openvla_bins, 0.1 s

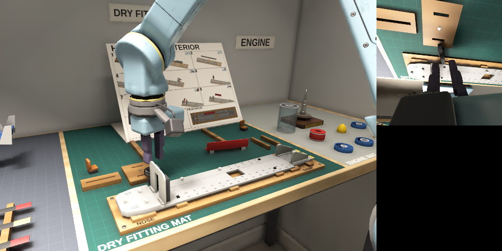R -74 60 510, -1 95 32, 67 -23 70, 18. Camera 287, 1 -95 -32

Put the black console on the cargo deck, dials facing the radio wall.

128 130 129 128 128 128 62
